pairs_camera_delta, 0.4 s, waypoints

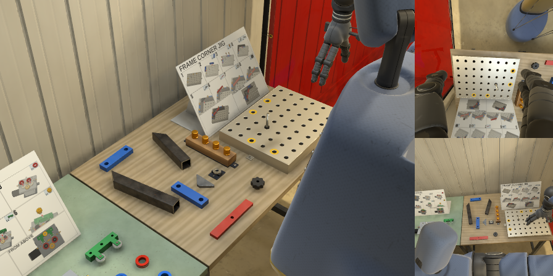R 422 -238 1742, -1 78 63, -64 47 -60, 152, tips 0 -91 177, 15 89 178, -15 89 178. Base. Camera 1238, 0 -78 -63

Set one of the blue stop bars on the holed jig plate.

position x=-16 y=+128 z=+96 rotation rx=+0.0 ry=-1.7 rz=-1.1 thumb thumb_x=+0 thumb_y=+0 thumb_z=+0 index index_x=+0 index_y=+0 index_z=+0 middle middle_x=+0 middle_y=+0 middle_z=+0 | base forward=+0 left=+0 turn_left=+0.0
